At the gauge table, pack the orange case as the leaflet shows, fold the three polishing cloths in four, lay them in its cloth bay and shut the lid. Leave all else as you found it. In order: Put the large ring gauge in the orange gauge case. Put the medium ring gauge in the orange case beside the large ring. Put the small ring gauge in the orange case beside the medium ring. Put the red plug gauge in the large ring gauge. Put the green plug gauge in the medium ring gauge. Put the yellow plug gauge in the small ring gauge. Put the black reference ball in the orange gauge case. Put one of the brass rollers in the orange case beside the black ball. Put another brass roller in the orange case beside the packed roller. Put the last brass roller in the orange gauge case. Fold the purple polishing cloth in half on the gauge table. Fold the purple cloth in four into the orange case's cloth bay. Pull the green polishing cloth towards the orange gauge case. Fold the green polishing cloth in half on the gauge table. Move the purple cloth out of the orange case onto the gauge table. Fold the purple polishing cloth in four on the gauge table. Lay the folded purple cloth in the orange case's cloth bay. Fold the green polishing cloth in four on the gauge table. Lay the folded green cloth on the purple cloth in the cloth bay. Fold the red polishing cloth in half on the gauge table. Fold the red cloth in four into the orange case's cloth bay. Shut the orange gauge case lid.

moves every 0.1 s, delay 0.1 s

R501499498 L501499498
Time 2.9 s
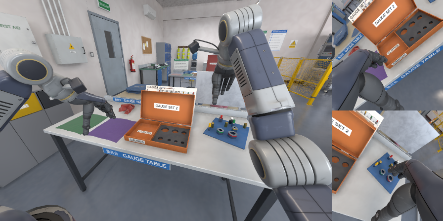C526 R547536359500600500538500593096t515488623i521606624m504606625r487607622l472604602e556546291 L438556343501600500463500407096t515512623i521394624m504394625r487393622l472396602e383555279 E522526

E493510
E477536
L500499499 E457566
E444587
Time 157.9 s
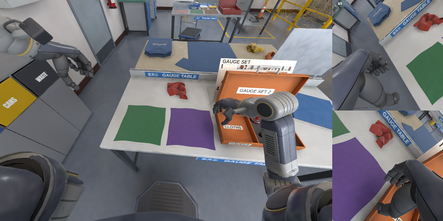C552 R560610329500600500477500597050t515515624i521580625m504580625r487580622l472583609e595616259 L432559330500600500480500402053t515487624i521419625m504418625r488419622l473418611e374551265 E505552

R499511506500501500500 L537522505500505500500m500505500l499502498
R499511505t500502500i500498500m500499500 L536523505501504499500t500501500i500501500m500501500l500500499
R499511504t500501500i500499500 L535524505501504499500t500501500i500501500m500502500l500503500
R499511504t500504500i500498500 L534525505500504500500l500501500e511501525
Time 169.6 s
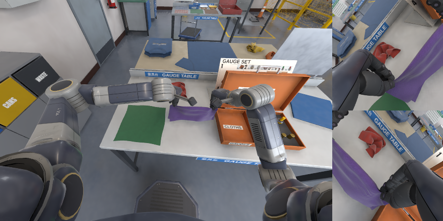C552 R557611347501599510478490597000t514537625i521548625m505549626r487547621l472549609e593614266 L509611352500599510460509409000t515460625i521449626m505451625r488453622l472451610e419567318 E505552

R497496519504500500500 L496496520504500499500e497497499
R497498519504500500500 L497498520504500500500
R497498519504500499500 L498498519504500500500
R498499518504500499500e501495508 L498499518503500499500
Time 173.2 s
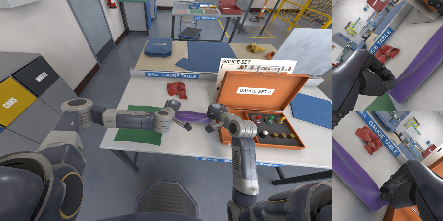C552 R558632345504594535478466592000t514537625i521548625m505549626r487547621l472549609e564631238 L511632350503594535460533414000t515461625i521449626m505451625r488453622l472451610e419584314 E505552

R498511487501500500500 L499512486
R499511486502500500500e440495495 L499512487501500500500e500507497
R499511486e447492497 L498511487e500506497
R498511486e461491497 L498510486e500507496
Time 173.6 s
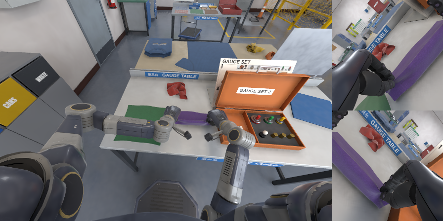C552 R558637340503593538479464591000t514537625i521548625m505549626r487547621l472549609e539631234 L510637344503593537460535415000t515461625i521449626m505451625r488453622l472451610e420588312 E505552

R498511485 L499510486e500508496
R499510485 L499510485e501508496
R499509484 L499509485e500508496
R498508484 L498508485e501506497
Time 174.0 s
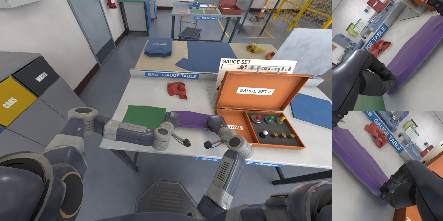C552 R557642334504593538478464591000t514537625i521548625m505549626r487547621l472549609e524627232 L510642338504593537461535415000t515461625i521449626m505451625r488453622l472451610e420591310 E505552

R499507486 L498507485
R499505488 L499504487
R499503490 L500503490
R499501492 L500501493
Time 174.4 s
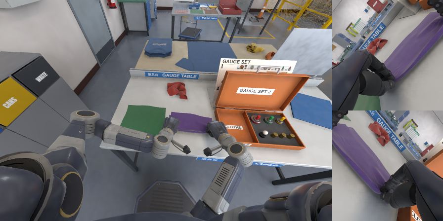C552 R557644328504593537478464591000t514537625i521548625m505549626r487547621l472549609e516623229 L509644333504593537461535415000t515461625i521449626m505451625r488453622l472451610e420594309 E505552

hold
L500500498
hold
hold
Lt504470486m500507496
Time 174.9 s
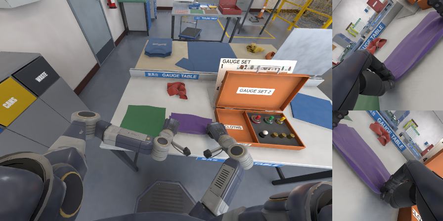C552 R557645327504593537478464591000t514537625i521548625m505549626r487547621l472549609e515622228 L509645331503593537461535415000t515461625i521449626m505451625r488453622l472451610e421595308 E505552

R500499499t503522491i499493497m499497497r500505501l499504501 L500499499t503479491i499511496m499501498r499495500l499496500
R500498498t502505497i500508501m499508499r499514501l499512501 L500498499t501497497i500497499m499491500r500490500l499490500
Rt501492500i500515501m499513500r499516500l499517501 L500498498t500510499i501487500m500489500r499480502l499483501
R500498498t501488500i499516500m500513499r501511500l500517500 L499498498t500513500i501485500m500486501r500486500l500487500
Rt500486501i499514499m500512500r501508500l501509499 Lt500514501i501486499m500489501r500490499
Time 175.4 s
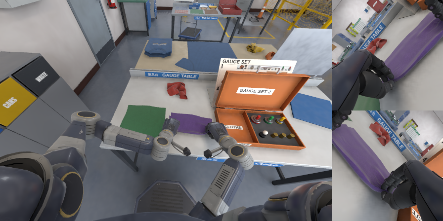C552 R557644327504593537478464591006t515536624i521558626m504558626r486560622l471562610e515622228 L509644331503593537461535415006t515463623i521442626m504442624r487439623l471439610e421595308 E505552

R500498498t500494500i500506499m500506499r501505500 L500498498t500506501i500495500m500494501l501495499
Rt500499500i500501500m500502500
R500499498
Li500501500
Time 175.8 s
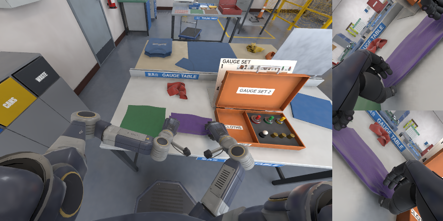C552 R557644326504593537478464591024t515527624i521566625m504566625r488566622l472568609e514621228 L509644331503593537461535415024t515473625i521434626m504434626r487434621l472432609e420595308 E505552

hold
hold
R500493498t500492500i500508500m500509500r500508500l501509500 L500493498t500507500i500493500m500493500r500493500l500493500
R500486497t500489500i500511500m500512500r500511500l501512500 L500485497t500511500i500489500m500489500r500489500l500489500
R500480497r500510500 L499480497501500500500e500493504
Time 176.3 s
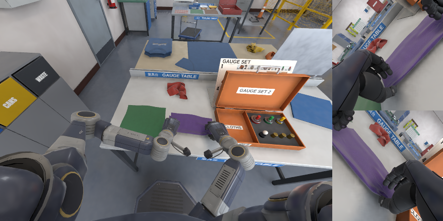C552 R557643326504593537479464591026t515527624i521567626m504567625r488568622l472569609e514622228 L509643330503593537461535415025t515473625i521433626m504433626r487432621l472430609e420595308 E505552

R500477497 L499477497e499491505
R500479499500499500500l500501500 L498478498500500500500e498491504
R501481501499498500500 L496480500499501500500
R503482502498496500500 L493481502498501500500
